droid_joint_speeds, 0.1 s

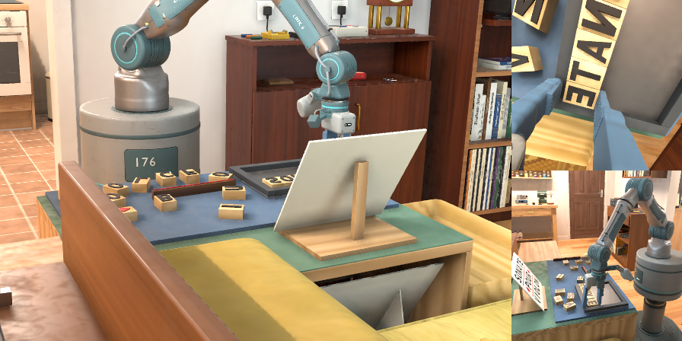R joints -38 47 91 0 42 -59, 507 374 38, 0 0 -100, -99 -12 0, 56. Torso joints 65. Base. Camera 2029 -358 515, -91 32 -28, 33 94 2

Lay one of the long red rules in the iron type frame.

[0.01, -0.17, 0.02, 0.00, 0.14, -0.01, 0.29, 0.000, 0.000, 0.000, 0.00]
